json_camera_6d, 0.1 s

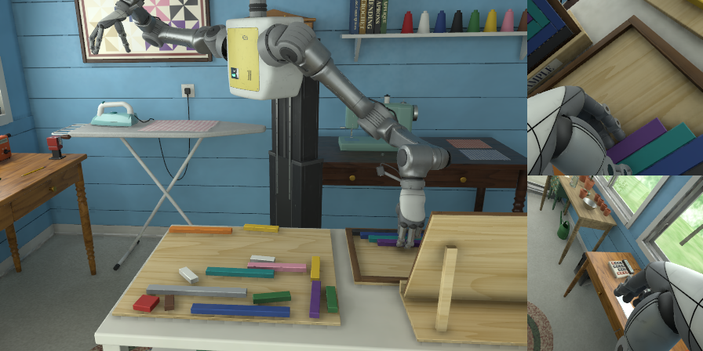R -570 -474 1652, 1 95 31, -84 18 -51, 104, tips 9 -10 133, 25 112 135, 7 113 135, -11 113 131. L 398 176 1266, 3 77 64, 8 -64 76, 30, tips 15 -28 135, 26 -75 136, 6 -75 135, -11 -44 70. Base. Camera 604, -2 -95 -31
{"right": {"position": [-0.570, -0.474, 1.652], "rotation": [0.541, 0.257, -0.800, -0.841, 0.181, -0.510], "gripper": 0.104, "thumb": [0.009, -0.010, 0.133], "index": [0.025, 0.112, 0.135], "middle": [0.007, 0.113, 0.135], "ring": [-0.011, 0.113, 0.131]}, "left": {"position": [0.398, 0.176, 1.266], "rotation": [-0.997, -0.024, 0.080, 0.076, -0.643, 0.762], "gripper": 0.030, "thumb": [0.015, -0.028, 0.135], "index": [0.026, -0.075, 0.136], "middle": [0.006, -0.075, 0.135], "ring": [-0.011, -0.044, 0.070]}, "base": [0.000, 0.000, 0.000]}

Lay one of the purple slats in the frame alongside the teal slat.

{"right": {"position": [-0.570, -0.474, 1.652], "rotation": [0.541, 0.257, -0.801, -0.841, 0.182, -0.510], "gripper": 0.104, "thumb": [0.009, -0.010, 0.133], "index": [0.025, 0.112, 0.135], "middle": [0.007, 0.113, 0.135], "ring": [-0.011, 0.113, 0.131]}, "left": {"position": [0.398, 0.178, 1.265], "rotation": [-0.997, -0.024, 0.080, 0.076, -0.645, 0.760], "gripper": 0.029, "thumb": [0.014, -0.028, 0.134], "index": [0.026, -0.074, 0.136], "middle": [0.006, -0.073, 0.135], "ring": [-0.011, -0.044, 0.070]}, "base": [0.000, 0.000, 0.000]}
